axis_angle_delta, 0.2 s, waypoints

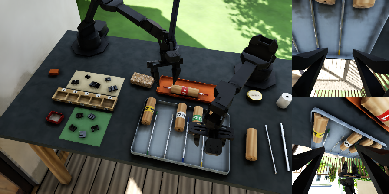R 367 50 130, 53 25 -81, -53 84 -9, 66. L 594 251 78, 13 3 -99, -6 100 2, 52. Camera 1032 135 833, -62 -16 -77, -26 96 1

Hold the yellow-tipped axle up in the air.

right position: 1.3 -1.1 -0.1; rotation: 0.13 0.13 -0.98 8.1
left rotation: 0.31 0.92 -0.23 0.1; gripper: 5.2
